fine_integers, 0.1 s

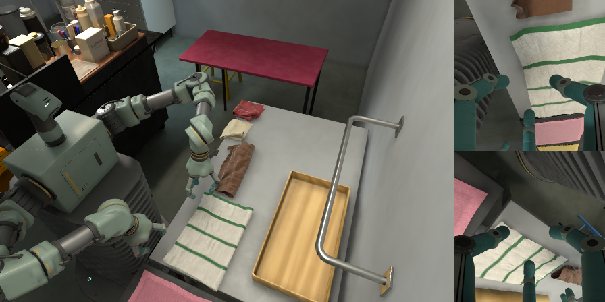R 395 -89 886, 0 28 -96, -18 94 27, 63, tips 0 -39 147, 34 20 147, -34 20 147. L 463 136 899, -1 -20 -98, 94 32 -7, 63, tips 0 40 147, 34 -20 146, -34 -20 146. Base. Camera 844 -380 1769, -31 61 -73, 91 41 -4
39478,-8887,88599,-2819,30674,4382,6312,0,-3944,14683,3429,1964,14710,-3448,1974,14692,46345,13556,89949,17504,24631,-2506,6308,0,3974,14669,3433,-1992,14629,-3386,-1973,14644,0,0,0

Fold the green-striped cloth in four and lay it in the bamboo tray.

38979,-8553,88773,-3244,30653,4025,6527,0,-4100,14683,3492,2014,14710,-3536,2068,14692,47150,12511,89908,20062,22681,-2222,6384,0,4016,14670,3427,-1982,14631,-3452,-1967,14644,10,21,-2
